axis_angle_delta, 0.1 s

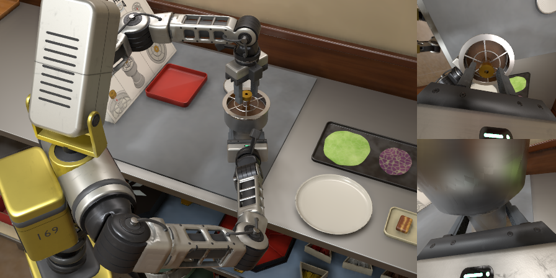R 552 159 82, 47 87 -17, 88 -47 0, 74. L 551 156 227, 0 0 -100, 98 19 0, 46. Base. Camera -73 -859 1250, 31 63 -71, 88 -47 -3

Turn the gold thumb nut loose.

right position: 0.0 0.0 0.0; rotation: 0.18 -0.09 -0.98 0.1; gripper: 6.4
left position: 0.1 0.1 0.0; rotation: 0.00 0.00 -1.00 27.0
base: 0.0 0.0 0.0
